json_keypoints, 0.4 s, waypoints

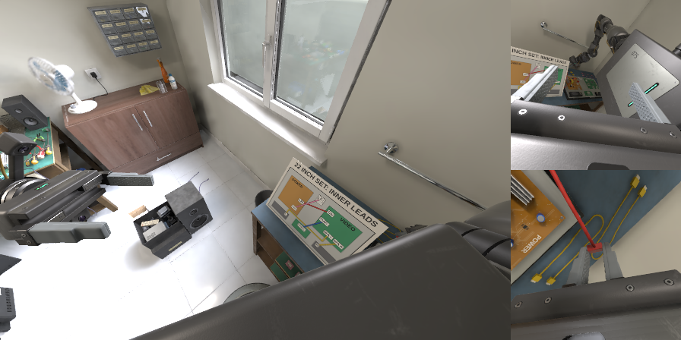R 166 -635 135, 42 -18 -89, 91 2 42, 21. L 310 129 585, -26 -96 -7, -90 21 38, 110. Base. Head -17 50. Camera 124 -23 817, 61 -19 -77, -30 -96 0
{"right": {"points": [115.7, -613.1, 242.0, 147.4, -635.3, 126.6, 184.5, -634.6, 143.9]}, "left": {"points": [341.1, 244.3, 593.1, 251.6, 142.6, 609.7, 368.3, 114.7, 559.8]}, "base": [0.0, 0.0, 0.000], "head": [-0.300, 0.874]}

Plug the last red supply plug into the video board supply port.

{"right": {"points": [51.8, -613.1, 253.2, 83.2, -644.4, 141.2, 95.5, -657.4, 150.1]}, "left": {"points": [341.3, 244.6, 593.3, 251.8, 143.0, 609.9, 368.6, 115.1, 560.0]}, "base": [0.6, 0.0, 0.001]}
